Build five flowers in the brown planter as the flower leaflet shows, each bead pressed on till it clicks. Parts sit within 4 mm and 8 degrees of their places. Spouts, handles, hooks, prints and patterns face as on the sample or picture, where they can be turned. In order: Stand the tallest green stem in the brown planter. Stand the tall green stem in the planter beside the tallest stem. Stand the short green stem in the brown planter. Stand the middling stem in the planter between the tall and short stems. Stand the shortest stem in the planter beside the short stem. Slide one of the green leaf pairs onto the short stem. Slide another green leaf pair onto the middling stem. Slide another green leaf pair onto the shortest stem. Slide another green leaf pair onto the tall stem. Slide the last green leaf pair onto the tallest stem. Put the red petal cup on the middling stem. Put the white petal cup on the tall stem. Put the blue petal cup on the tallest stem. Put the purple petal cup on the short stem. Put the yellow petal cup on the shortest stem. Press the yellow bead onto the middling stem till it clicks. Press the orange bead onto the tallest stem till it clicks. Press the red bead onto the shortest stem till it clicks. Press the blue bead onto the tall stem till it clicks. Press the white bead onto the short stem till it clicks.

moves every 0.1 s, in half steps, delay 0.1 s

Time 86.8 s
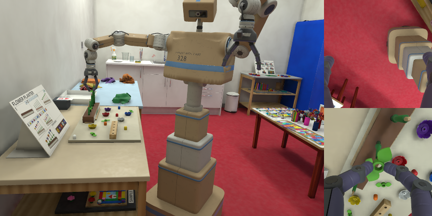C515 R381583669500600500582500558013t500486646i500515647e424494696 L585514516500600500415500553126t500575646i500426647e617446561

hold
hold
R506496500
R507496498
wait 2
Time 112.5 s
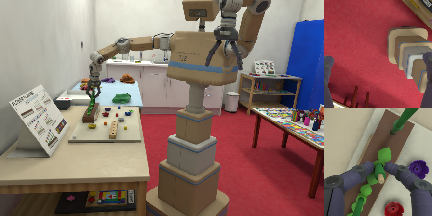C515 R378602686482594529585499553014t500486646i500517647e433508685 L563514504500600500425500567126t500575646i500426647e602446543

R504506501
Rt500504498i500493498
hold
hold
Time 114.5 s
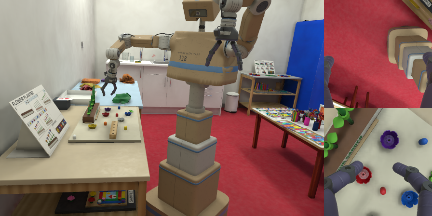C515 R410593680476594526575501567043t500470646i500530647e435498705 L563514504500600500425500567126t500575646i500426647e602446543

R610558531499486498500
R605558543499486498500e505526514
R600556552499484498500e510532517
R591554556500484498500e514544526
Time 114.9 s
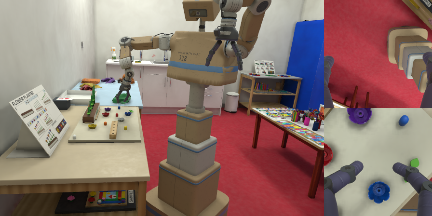C515 R433606688474594523566500575043t500470646i500530647e436504708 L563514505500600500425500567126t500575646i500426647e602446543

R575552554500488500500e517544533
R551542542498492500500e518530529
R533528527498494500500
R514514512
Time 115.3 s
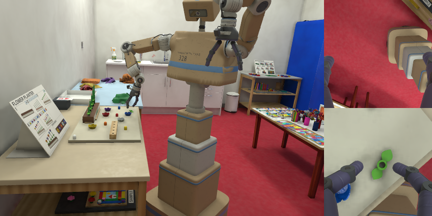C515 R447617698472594521560500580043t500470646i500530647e439513714 L563514505500600500425500567126t500575646i500426647e602446543

R505504503
hold
hold
R501498502
hold
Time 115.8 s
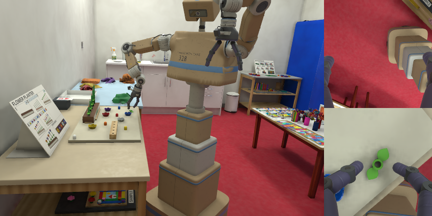C515 R448619699472594520559501581043t500470646i500530647e440514715 L563514504500600500425500567126t500575646i500426647e602446543

hold
hold
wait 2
R500498498
hold
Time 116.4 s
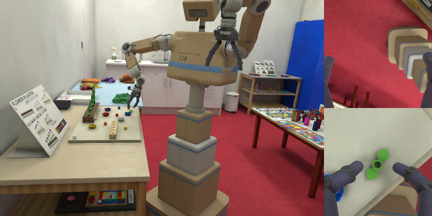C515 R448619699472594520559501581043t500470646i500530647e440514715 L563514504500600500425500567126t500575646i500426647e602446543

hold
R501498502
hold
R502502500t500505500i500495500
R502506500502500499500
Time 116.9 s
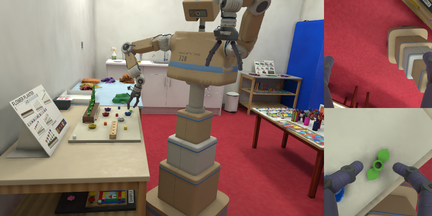C515 R448619699472594520559501581043t500470646i500530647e440514715 L563514505500600500425500567126t500575646i500426647e602446543

R503512503t500505500i500495500
R503520503t500505500i500495500
R502520500t500505500i500495500
R502514500t500505500i500495500
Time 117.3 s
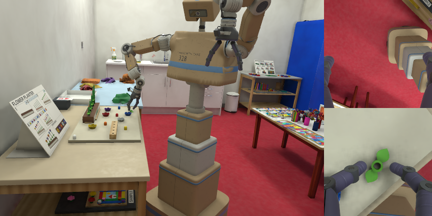C515 R448622699473594521559499581032t500476646i500524647e440516713 L563514504500600500425500567126t500575646i500426647e602446543

R502506500t500505500i500495500
Rt500505500i500495500
Rt500505500i500495500
Rt500506500i500495500
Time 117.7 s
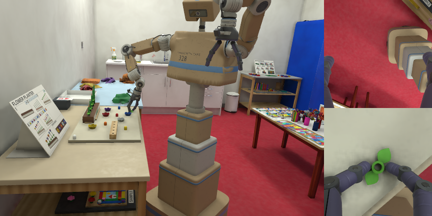C515 R448624699473594521559499581021t500481646i500518647e440517712 L563514504500600500425500567126t500575646i500426647e602446543

Rt500506500i500495500
Rt500504500i500497500
Rt500505498i500495498
R503502505t500507496i500491496
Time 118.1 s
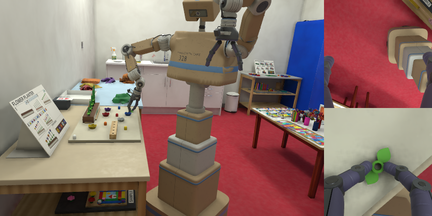C515 R448624698472594521559500581015t500484647i500515647e440517713 L563514504500600500425500567126t500575646i500426647e602446543

hold
Rt500509497i500491497
R499494504
R495486505
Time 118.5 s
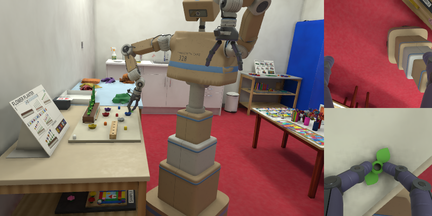C515 R448624699472594521559500581013t500484646i500514647e440517713 L563514504500600500425500567126t500575646i500426647e602446543

R476470504500502500500t500506498
R453450505500506500500t500505499i500493498
R432434508500510500500
R412424513500512500500
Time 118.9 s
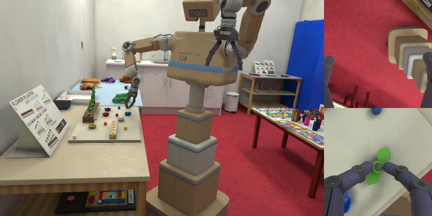C515 R438615700474594522562500578013t500485647i500515647e441509720 L563514504500600500425500567126t500575646i500426647e602446543

R403422515500512500500t500505498
R402420515502512500500i500491497
R402418515501512502500t500506497
R403420515501514502500i500490496
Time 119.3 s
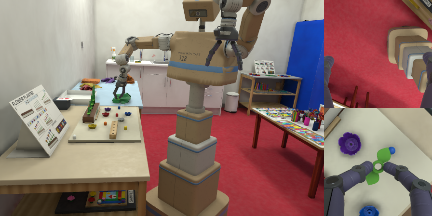C515 R416598703476594524569500572013t500485647i500515647e445501728 L563514505500600500425500567126t500575646i500426647e602446543

R403420511502514500500t500507498i500489496
R401420508502512500500t500507498
R402424504501512502500e473480452 Le496500499
R399426500501514502500e465470434
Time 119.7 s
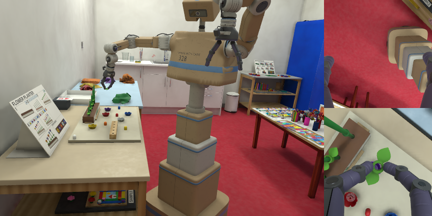C515 R394581705479594526576499564013t500485647i500515647e442498723 L563514505500600500425500567126t500575646i500426647e602446543

R408440496501512502500e464468421 Le499498498
R423460495503508503500e468474414
R447478497503506503500e478486431
R469492499
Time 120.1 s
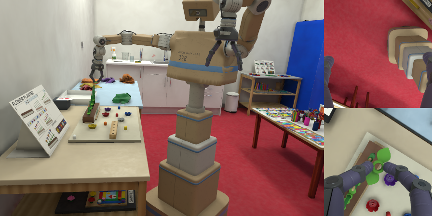C515 R378573704482595527581499559013t500485647i500515647e436493711 L563514504500600500425500567126t500575646i500426647e602445543

R490500500t500506498i500491497
Rt500504498i500493497
R504498501501500502500
hold
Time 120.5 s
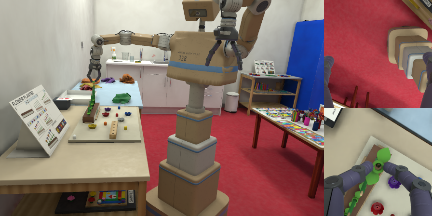C515 R376573704481594528581499558013t500485647i500515647e435493706 L563514505500600500425500567126t500575646i500426647e602445543

hold
hold
hold
R506494501
hold
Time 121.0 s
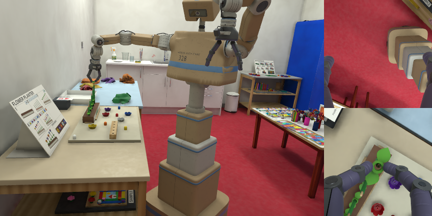C515 R376573704481594528581499558013t500485646i500515647e435493706 L563514505500600500425500567126t500575646i500426647e602445543

hold
hold
R504500501500504500500
R506504500500506502500
R506514500500506502500
